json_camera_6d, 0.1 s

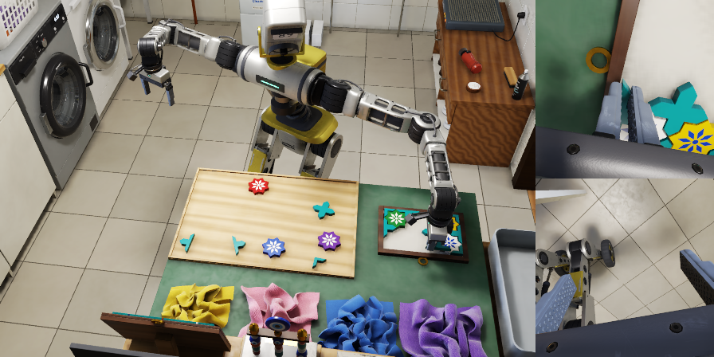R -395 -299 1993, 3 69 72, -81 -40 42, 110. L 497 202 1670, 3 69 72, 15 -72 68, 9. Base. Camera 1413, -3 -69 -72
{"right": {"position": [-0.395, -0.299, 1.993], "rotation": [-0.581, 0.601, -0.548, -0.813, -0.401, 0.422], "gripper": 0.110}, "left": {"position": [0.497, 0.202, 1.670], "rotation": [-0.988, -0.085, 0.126, 0.149, -0.717, 0.681], "gripper": 0.009}, "base": [0.000, 0.000, 0.000]}

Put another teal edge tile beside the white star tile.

{"right": {"position": [-0.395, -0.299, 1.993], "rotation": [-0.581, 0.601, -0.548, -0.813, -0.401, 0.422], "gripper": 0.110}, "left": {"position": [0.496, 0.203, 1.672], "rotation": [-0.988, -0.085, 0.126, 0.148, -0.717, 0.681], "gripper": 0.000}, "base": [0.000, 0.000, 0.000]}
